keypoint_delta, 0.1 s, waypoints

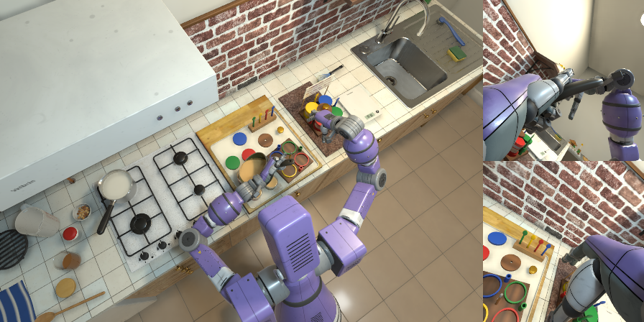R 324 1083 614, -3 100 7, -43 -7 90, 96, tips 15 -12 123, 24 101 126, 6 107 125, -10 40 66. L 215 1105 457, 100 0 5, 4 44 -90, 0, tips 66 -95 79, 22 -41 65, 5 -37 60, -12 -43 60. Base. Camera 1411, 1 92 40, 100 -1 0

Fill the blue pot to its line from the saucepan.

R500500500t500500500i500504499m500500500r500500499 L499493500499507500499507500t498500501i500499496m500496495r500498496 B500500500
